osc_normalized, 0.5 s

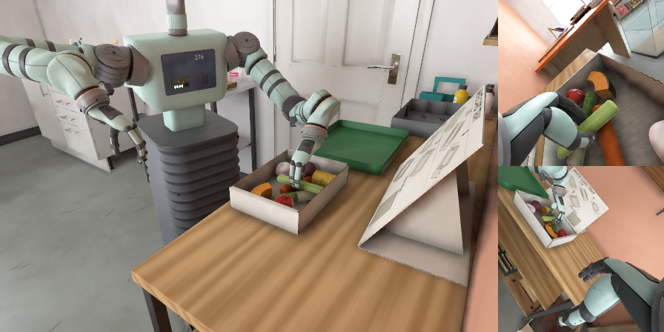R 424 -301 1039, 0 0 -100, 87 50 0, 65, tips 13 0 105, 18 77 106, 4 78 105. L 567 70 905, -5 -2 -100, -46 89 0, 19, tips 12 -21 104, 17 -53 105, 3 -54 105. Base. Camera 1101 -407 1315, -76 47 -45, 54 84 -4

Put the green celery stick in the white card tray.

[0.001, -0.002, -0.001, 0.000, 0.000, 0.000, -0.63, 0.000, 0.000, 0.000, 0.000, 0.000, 0.000, 0.000, 0.000, 0.000, 0.002, -0.001, -0.003, 0.000, 0.000, 0.000, 0.28, -0.002, 0.070, 0.008, 0.001, -0.063, 0.007, -0.001, -0.051, 0.004, 0.000, 0.000, 0.000]
